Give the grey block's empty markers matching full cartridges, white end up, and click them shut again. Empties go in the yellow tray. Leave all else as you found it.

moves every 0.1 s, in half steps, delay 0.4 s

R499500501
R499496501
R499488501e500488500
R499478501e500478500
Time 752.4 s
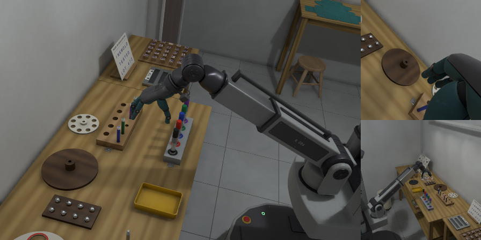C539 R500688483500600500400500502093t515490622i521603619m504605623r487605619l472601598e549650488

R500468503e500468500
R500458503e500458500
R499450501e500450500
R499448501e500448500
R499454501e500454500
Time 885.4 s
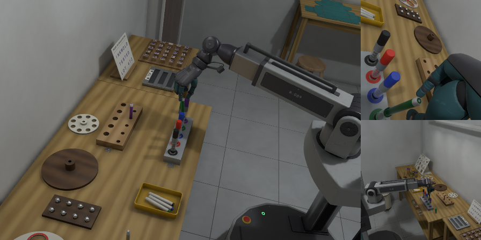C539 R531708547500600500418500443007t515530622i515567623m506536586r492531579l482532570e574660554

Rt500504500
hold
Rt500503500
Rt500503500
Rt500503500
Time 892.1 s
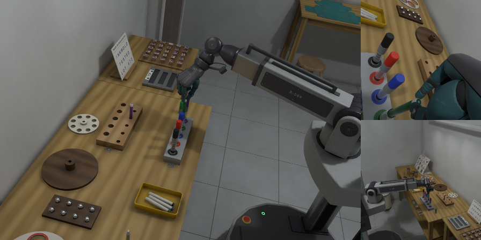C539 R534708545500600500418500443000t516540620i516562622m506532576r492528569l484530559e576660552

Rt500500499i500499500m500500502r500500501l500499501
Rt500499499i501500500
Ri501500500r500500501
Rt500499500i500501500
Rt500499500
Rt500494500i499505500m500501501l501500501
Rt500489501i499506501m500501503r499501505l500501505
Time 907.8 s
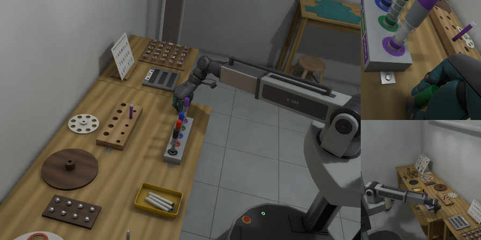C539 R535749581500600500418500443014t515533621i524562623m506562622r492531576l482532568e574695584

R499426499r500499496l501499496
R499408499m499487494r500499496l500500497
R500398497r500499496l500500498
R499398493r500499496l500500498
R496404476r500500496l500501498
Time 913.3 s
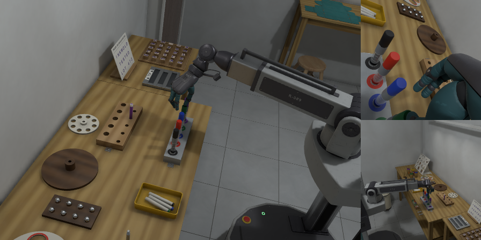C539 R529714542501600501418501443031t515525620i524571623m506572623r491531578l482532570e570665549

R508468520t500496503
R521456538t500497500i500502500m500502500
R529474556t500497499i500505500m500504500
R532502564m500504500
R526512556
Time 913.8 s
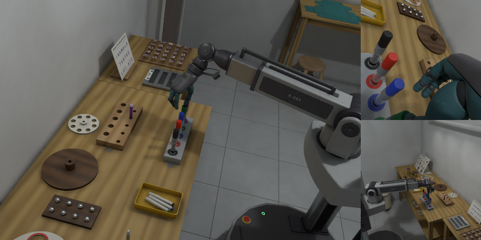C539 R529711543501600500418501443035t515522623i524571623m506572623r491531578l482532570e571662551

R518510538
R508506517
hold
R497500500
R497500500
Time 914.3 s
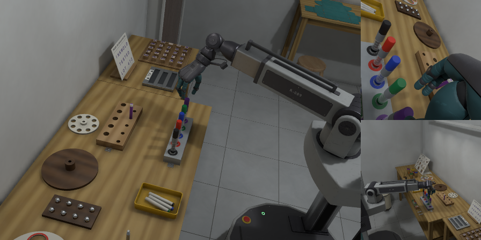C539 R536709557500600500418500443042t515519622i524576623m506576623r491531578l482532570e577661562

R497504500
R497524500
R497548500
R499564501
R499568501
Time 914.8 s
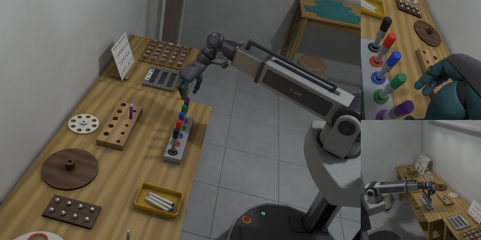C539 R537709558500600500418500443042t515519622i524576623m506576623r491531578l482532570e577661563

R497558500
R499540499
R500520500
hold
hold
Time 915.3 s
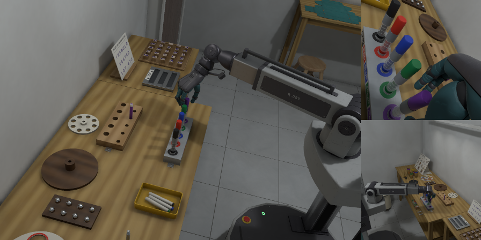C539 R536725558500600500418500443042t515519622i524576623m506576623r491531578l482532570e577674563

Rt500504499i500499500m500498500
Rt500507499i500496500m500495500
Rt500510500i500492500m500492500
Rt500511500i500490500m500490500
Rt500510500i500489500m500489500
Rt500503500i500495500m500495500
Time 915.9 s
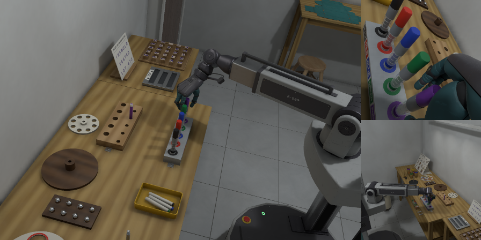C539 R537727558500600500418500443039t515521622i524576623m506575623r491531578l482532570e577676563

Rt500503500i500496500m500500499
Rt500505498i499498499m500496498r500500499
Rt502515494i498493498m500490496r500499496l501500498
Rt502518492i498491497m499488496l502499496
Rt502517493r500499496
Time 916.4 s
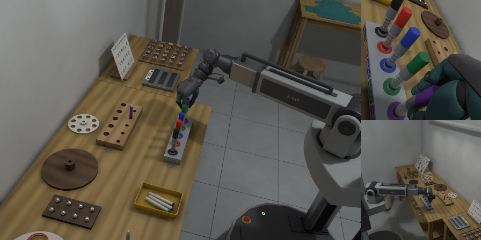C539 R536727558500600500418500443016t515533622i524563623m506565623r491531578l482532570e577676563

R497494500i499491498r500499496l502499496
R497488500r500499496l501499496
R497484500t502518493i498490498r500499496l501499496
R500484500t501517493i498491498r500499496l501500496
Rr500499496
Rr500499496l500500498
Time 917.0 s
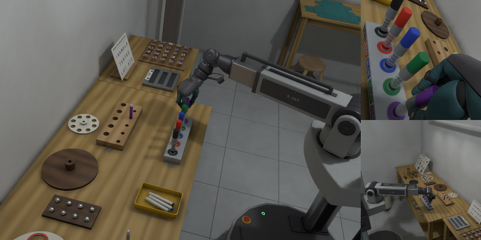C539 R536726558500600500418500443014t515534621i524563623m505563623r492530573l484530564e577675563

Rr500499496l500500498
hold
R497496500r500500496l500501499
R497478500
R499460504
R498464524
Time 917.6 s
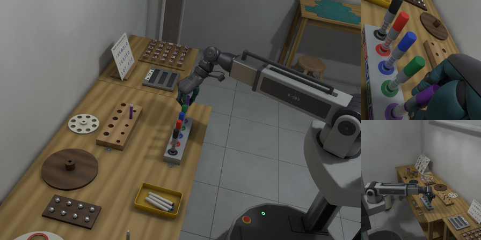C539 R536724558500600500418500443014t515534621i523563623m505563623r492528568l484530558e577674563

R495484547
R492518566
R490550579
R490570579
R493580568t501519492i499489497m500489495r500501498
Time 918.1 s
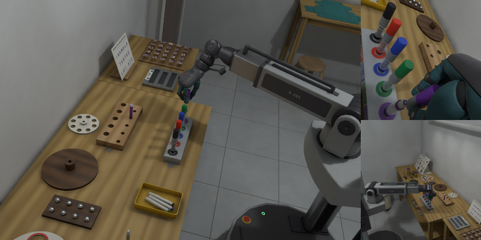C539 R536717563500600500418500443014t515534621i523563623m505563623r492528565l483531557e577668567

R497588542t502521491i498488497m500488495
R497590520t502524489i498487496m500486494r500501498
R499572504l501500500
R500548500
R499532499t503524489
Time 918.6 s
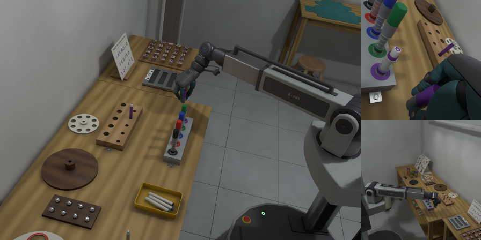C539 R534736581500600499418500443013t515534621i524562623m506563623r492529565l483531557e573684584

R499522499t502516494i499492498m500491497
Rt501505498i500497499m500497499r500500499
R499502501t500499500i500501500m500500499r500500501l500500501
Rm500501500r499500500l500500501
Ri499501500r500500499l500500501
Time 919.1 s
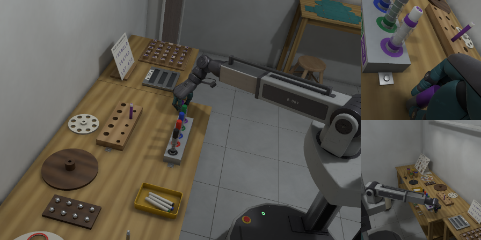C539 R534749581500600500418500443013t514534621i524562623m506563623r492529564l483531556e573695584

Rt500500499i500501500m500501500r500500499l500500499
Rt500498500i500503500m500503500
Rt500492500i500508500m500507500r500500503l500500504
R499500499t501491500i500508500m500507500r499501506l500500505
Rt501494500i500505500m500504500l500501509
Ri500501500l500500505
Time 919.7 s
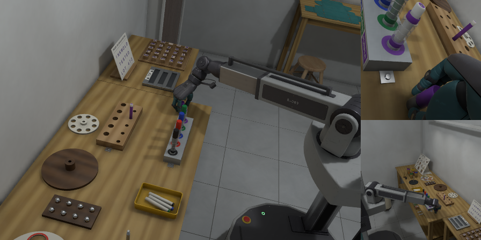C539 R534749582500600500418500443018t514532621i524564623m506565623r492529565l483531556e573695584

Rr500501503l500500506
R500496500t500498501i500502501m500502500r500501503l500500505
R500480500t500496501i500504501m500504500r500501503
R497460500i500504500r499501503
R497440500l500501502
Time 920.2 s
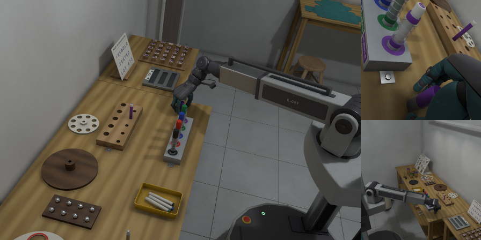C539 R534749581500600500418500443034t515523621i524572623m506572623r492530571l482531564e573695584

R499432499r500500502l500501502
R500442500
R499458499l500501502
R497478500
hold
